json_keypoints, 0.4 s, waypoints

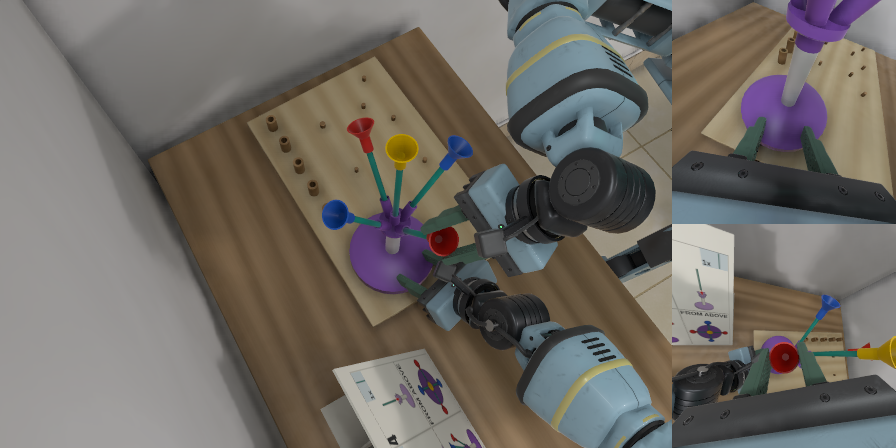R 566 -108 299, 55 -28 -79, 31 -81 50, 36. L 561 -156 49, 33 -72 -62, -91 -41 0, 49. Base. Camera 738 106 973, -8 -38 -92, -94 33 -6
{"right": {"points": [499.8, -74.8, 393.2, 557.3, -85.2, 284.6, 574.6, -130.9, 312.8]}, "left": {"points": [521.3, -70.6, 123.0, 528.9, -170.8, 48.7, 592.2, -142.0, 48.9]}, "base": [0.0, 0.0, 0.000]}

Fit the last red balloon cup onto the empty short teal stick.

{"right": {"points": [505.3, -87.0, 374.4, 564.7, -100.9, 268.4, 579.1, -139.2, 292.0]}, "left": {"points": [521.4, -72.2, 110.3, 527.9, -170.2, 33.1, 591.4, -141.3, 33.2]}}
